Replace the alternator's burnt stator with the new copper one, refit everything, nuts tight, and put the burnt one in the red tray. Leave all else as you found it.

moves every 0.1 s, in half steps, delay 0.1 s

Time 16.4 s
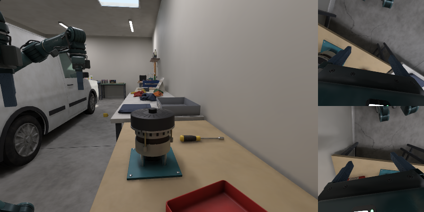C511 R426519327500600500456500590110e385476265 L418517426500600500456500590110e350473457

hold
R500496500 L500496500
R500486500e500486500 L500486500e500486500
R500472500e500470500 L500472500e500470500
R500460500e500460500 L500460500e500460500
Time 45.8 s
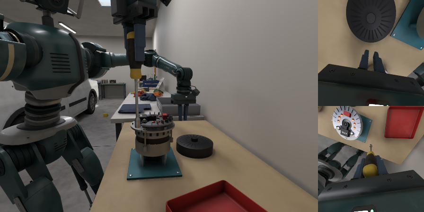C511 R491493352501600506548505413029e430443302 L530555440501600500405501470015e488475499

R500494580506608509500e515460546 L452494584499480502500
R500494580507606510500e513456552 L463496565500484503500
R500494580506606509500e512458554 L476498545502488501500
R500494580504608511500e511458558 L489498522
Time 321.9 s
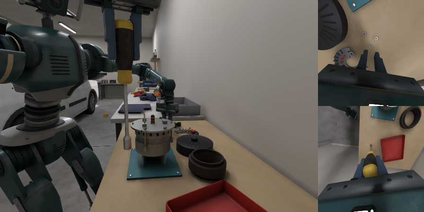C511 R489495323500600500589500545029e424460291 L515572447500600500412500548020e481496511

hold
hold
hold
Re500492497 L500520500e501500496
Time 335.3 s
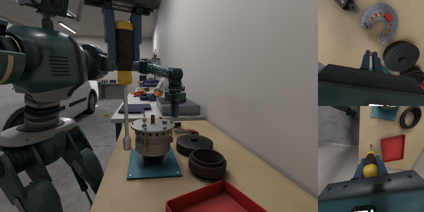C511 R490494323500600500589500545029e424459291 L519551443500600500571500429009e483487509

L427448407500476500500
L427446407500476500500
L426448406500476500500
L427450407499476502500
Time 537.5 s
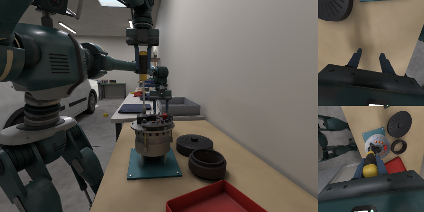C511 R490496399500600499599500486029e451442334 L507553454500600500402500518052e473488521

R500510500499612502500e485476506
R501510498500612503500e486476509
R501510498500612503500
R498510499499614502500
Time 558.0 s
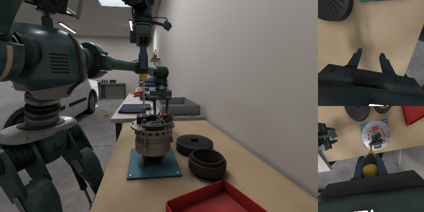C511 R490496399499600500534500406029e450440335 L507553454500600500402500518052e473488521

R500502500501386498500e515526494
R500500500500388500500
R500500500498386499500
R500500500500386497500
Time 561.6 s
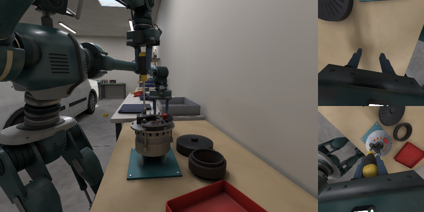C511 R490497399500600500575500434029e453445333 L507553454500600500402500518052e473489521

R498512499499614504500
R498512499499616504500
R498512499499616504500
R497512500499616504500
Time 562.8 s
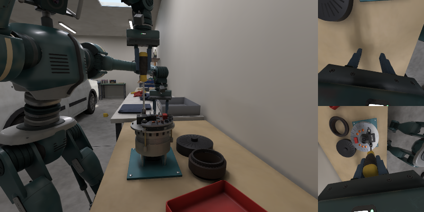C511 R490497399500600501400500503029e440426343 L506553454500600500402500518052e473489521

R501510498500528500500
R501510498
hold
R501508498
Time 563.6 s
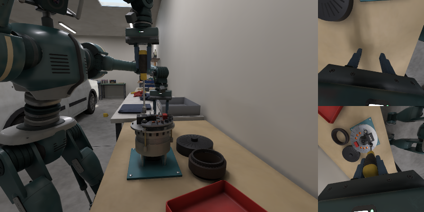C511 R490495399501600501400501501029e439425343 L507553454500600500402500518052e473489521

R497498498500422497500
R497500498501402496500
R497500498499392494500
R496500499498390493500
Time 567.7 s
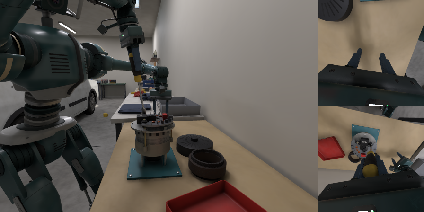C511 R484497396516598508452500588029e454459321 L507553454500600500402500518052e473489521

hold
R498508499
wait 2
R502504501
R503500502
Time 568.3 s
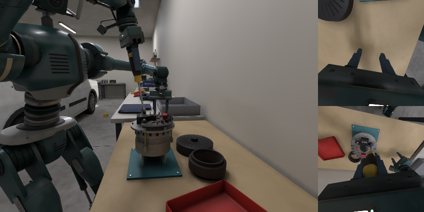C511 R485497397516598508452501588029e454459321 L507553454500600500402500518052e473489521

hold
R500502500
hold
hold
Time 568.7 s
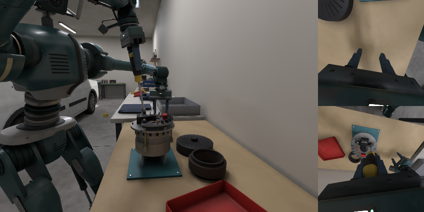C511 R485497397516598508452501588029e454459321 L507553454500600500402500518052e473489521

hold
hold
R500500500
R498500499
R497502498
R497502498
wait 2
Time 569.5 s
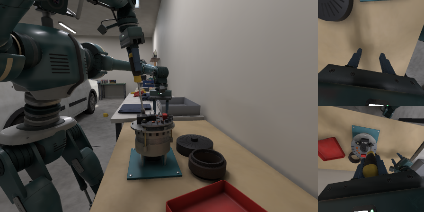C511 R484497396515598508452501588029e454459321 L507553454500600500402500518052e473489521

hold
hold
R500502500
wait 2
R505502504499506502500
R511502506500512503500
R518500509498508506500
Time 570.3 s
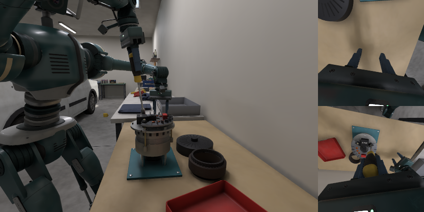C511 R485497397514599507457500590029e455459322 L507553454500600500402500518052e473489521

R522500511494508511500
R522500511496534512500
R518502509499564512500
R511502506502578507500
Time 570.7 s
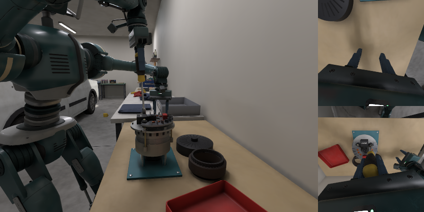C511 R489497399504600501487499599029e457457329 L507553454500600500402500518052e473489521

R504504501503582502500
R502504501503582500500
R503500500502582501500e491480498
R504500501500580503500
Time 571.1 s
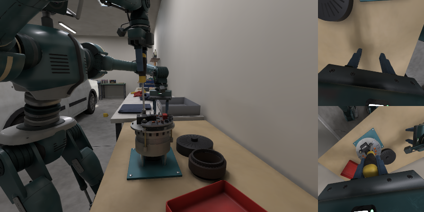C511 R489498399504600501539498592029e456454330 L507553454500600500402500518052e473488521

R506500502499574504500
R505500504498546503500
R502500501
hold
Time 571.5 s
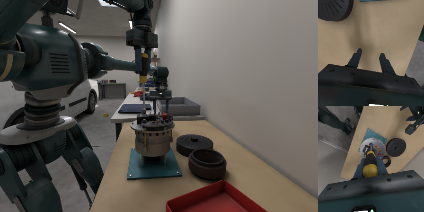C511 R490498399502600499569500572029e456452332 L507553454500600500402500517052e473488521

R501500498501500498500
hold
R500500500500508500500
R502500501499544502500
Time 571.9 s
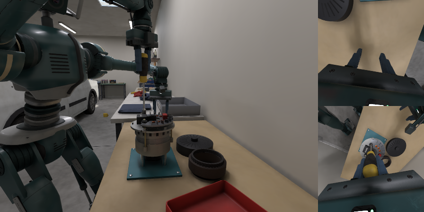C511 R490498399501600499573499568029e456453332 L507553454500600500402500518052e473488521

R502502501499584502500
R502502501499606502500e490476507
R500502500499610502500
R500502500500610503500
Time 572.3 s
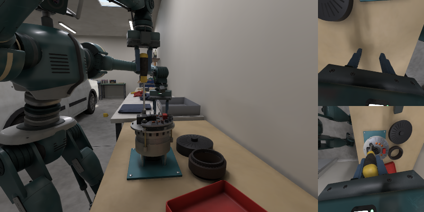C511 R490498399500600498600500499029e455448333 L507553454500600500402500518052e473489521

R500500500502608501500
R500500500502610501500e486474505
R500500500500610500500
R500500500500610500500
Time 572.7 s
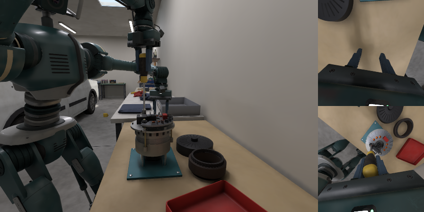C511 R490498399499600499569500428029e452443334 L507553454500600500402500518052e473489521

R500500500502610501500
R500500500502610501500
R502500501500606503500e482470511
R502500501500580500500
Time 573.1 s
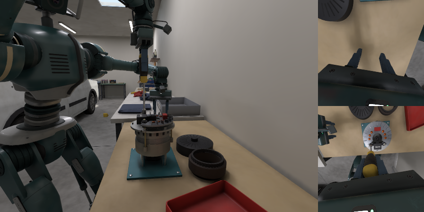C511 R490498399499600500500500400029e449438336 L507553454500600500402500518052e473488521

R500500500500554500500
R500500500500542500500
R502500501500540500500
R502500501500538500500
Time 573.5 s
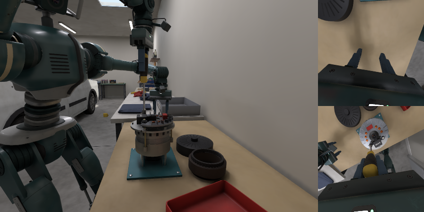C511 R490498399499600500475500403029e447435337 L507553454500600500402500517052e473488521

R500500500502536501500
R501500498503524500500
hold
R502500501500506500500
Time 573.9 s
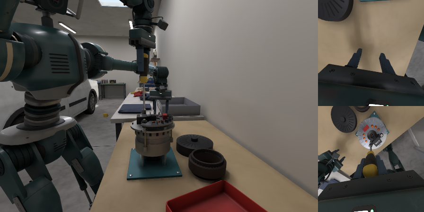C511 R490498399499600501460500408029e446434337 L507553454500600500402500518052e473488521

hold
hold
R500500500501526498500
R501500498502548501500
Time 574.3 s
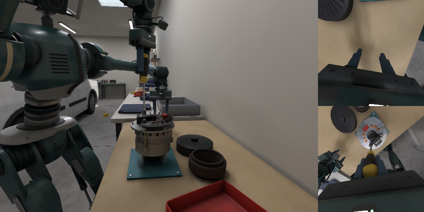C511 R490498399499600501449500414029e446433338 L507553454500600500402500518052e473488521

R503500500502556501500
R502500501500556500500
R502500501500558500500
R502500501500560500500
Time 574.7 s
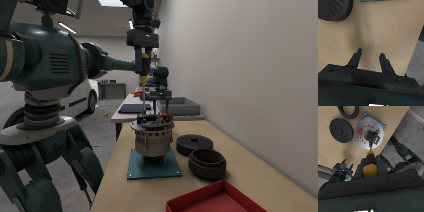C511 R490498399499600501423500436029e444430340 L507553454500600500402500518052e473488521

R503500500501560498500
R501500498501554498500
R503500500501540498500
R503500500501526498500
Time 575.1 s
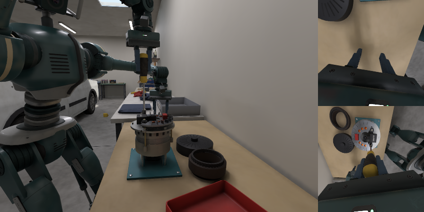C511 R490498399500600501406500466029e441428342 L507553454500600500402500518052e473488521

R503498500501518498500
R503498500501516498500
R503498500501514498500
R502498501501510498500
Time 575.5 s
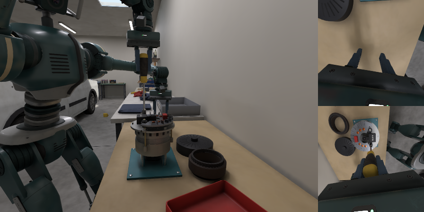C511 R490498399500600501403500474029e441427343 L507553454500600500402500518052e473488521

R502498501501508498500
R500498500501508498500
R501498498501510498500
hold
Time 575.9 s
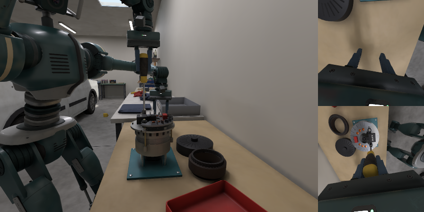C511 R490498399500600501403500477029e441427343 L507553454500600500402500518052e473488521

R503498500501510498500
R500500500500500500500
hold
hold
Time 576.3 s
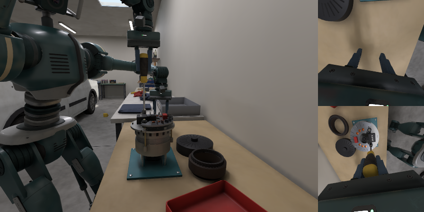C511 R490498399499600501403500477029e441427343 L507553454500600500402500518052e473488521

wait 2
R500496500
R500484500
R500472500500496500500
R500472500500474497500
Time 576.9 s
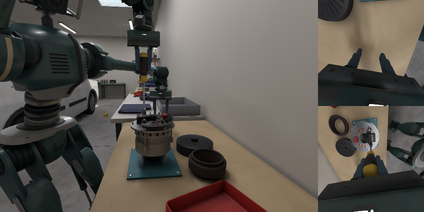C511 R490496399500600501403500477029e440427343 L507553454500600500402500518052e473488521

R500480500501448496500
R498484499501422496500
R498484496501402496500
R499486492499392494500
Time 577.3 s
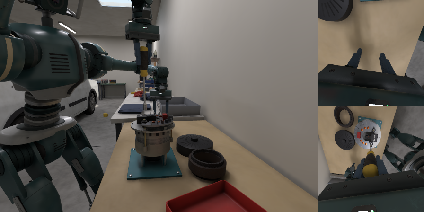C511 R490491399501600502429502430029e442429338 L507553454500600500402500518052e473488521

R498490486499390492500e510522470
R495494484499390492500e507520468
R494498481498390493500e507524465
R494500478496390492500
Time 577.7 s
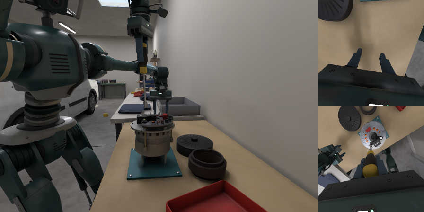C511 R489490395504600503503503400029e444434331 L507553454500600500402500518052e473488521

R495500476496388492500
R495500476496388492500
R495500476493390492500
R494500478493388492500e502524471
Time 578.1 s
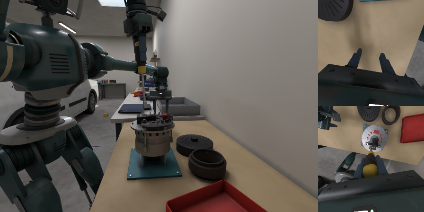C511 R488490390507600503576497435029e446441323 L507553454500600500402500518052e473489521

R494500478493390492500e499522472
R494500478492390491500e499524472
R494500478492390491500e501526473
R495500476492388491500e498526473
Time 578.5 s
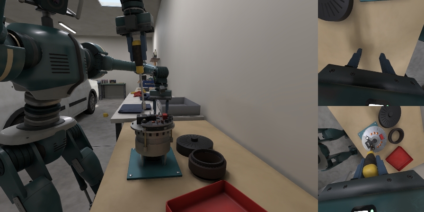C511 R487490386509599504600491501029e446447317 L507553454500600500402500518052e473488521

R494500478490390490500
R496502479490388490500
R496504482488390489500
R496506485487390490500e500524483
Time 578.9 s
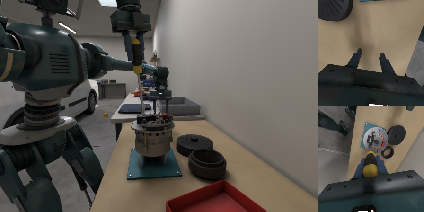C511 R486490381512599505566488574029e445453312 L507553454500600500402500518052e473489521

R497510488487390490500e499520484
R499512492487394490500
R499516494487402490500
R500514497489422492500
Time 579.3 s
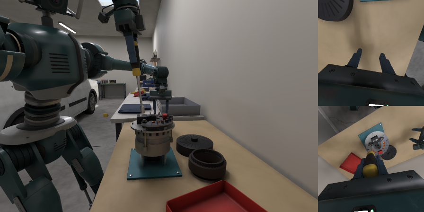C511 R486493379515599506484496599029e446458309 L507553454500600500402500518052e473488521

R498510499492446494500
R500504500495472496500
hold
R500500500500498500500
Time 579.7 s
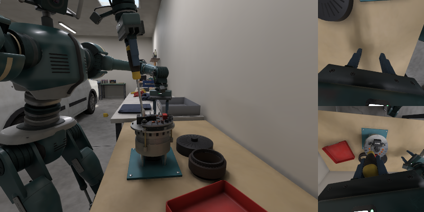C511 R486494379516599506459501591029e446460309 L507553454500600500402500518052e473488521

hold
hold
R500504500
R502508501
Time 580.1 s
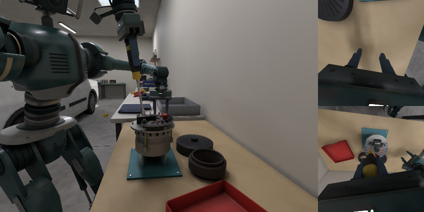C511 R486494379516599506459501591029e446460309 L507553454500600500402500518052e473488521

R502512501
R500510500
R498508499
R498506499
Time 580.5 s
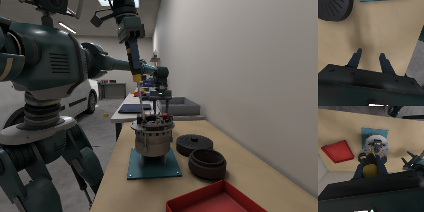C511 R486497379516599506459501591029e447462308 L507553454500600500402500518052e473488521

R498504499
R496500499
R496500499
hold
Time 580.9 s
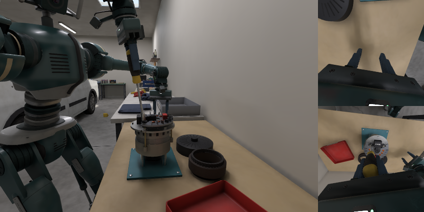C511 R486497378516598507459501591029e446462308 L507553454500600500402500518052e473488521

R498502499
R500502500
hold
hold
R504502501500506503500
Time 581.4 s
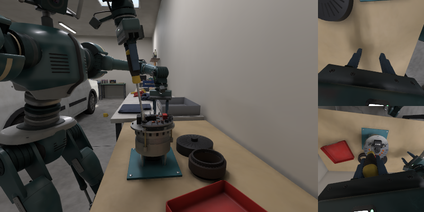C511 R486497378516598507459501591029e446462308 L507553454500600500402500518052e473488521

R510500503500510503500
R518500509498508506500
R523500510496510512500
R523500510498534513500e517486530
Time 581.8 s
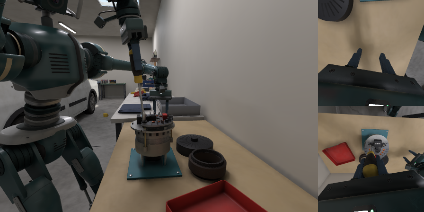C511 R489497380510599504465500594029e449461312 L507553454500600500402500518052e473488521

R518500506500562513500e509482524
R510502503502578507500
R504502501503582502500
R500504500503582500500
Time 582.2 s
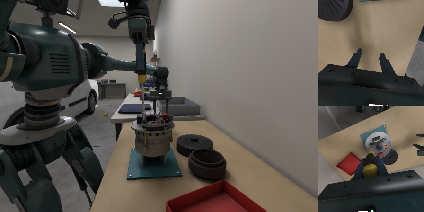C511 R491497380505600501524498597029e450458316 L507553454500600500402500518052e473489521

R502504501502580501500
R504504501501582506500
R506500502500576507500
R504500501499548504500
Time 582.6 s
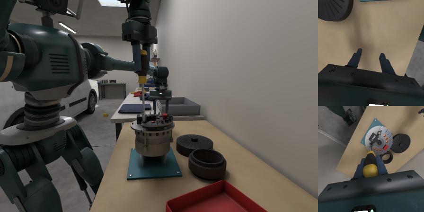C511 R492498381502600499571499570029e451456317 L507553454500600500402500518052e473489521

R500500500499518502500
R500500500
R500500500500502500500
hold
R500500500500508500500e497492500
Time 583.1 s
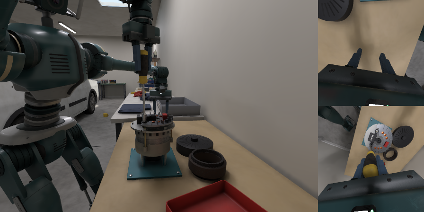C511 R492498381502600499574499567029e451455318 L507553454500600500402500518052e473489521

R503500500500546503500e496486505
R503500500499586504500
R502500501499606504500
R500500500499610502500
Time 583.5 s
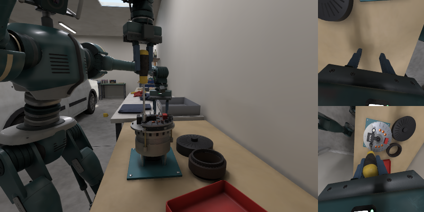C511 R492498381500600499595500532029e450452319 L507553454500600500402500517052e473489521

R498500499499610502500e489476504
R498500499500610503500
R500500500500612503500
R500500500500608503500
